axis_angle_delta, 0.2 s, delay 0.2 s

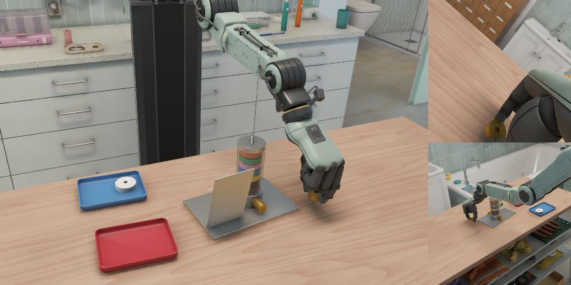R 803 158 890, -1 1 -100, 97 25 -1, 14, tips 19 32 148, 21 77 150, 8 54 76, -14 52 67. Camera 1489 -292 1438, -84 26 -48, 28 96 3

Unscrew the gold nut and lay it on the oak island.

position: 0.0 -0.2 -2.2; rotation: -0.20 -0.24 -0.95 2.0; gripper: 0.0; thumb: 0.1 1.4 -0.3; index: 0.2 -1.4 -0.4; middle: 0.0 0.0 0.0; ring: 0.0 0.0 0.0
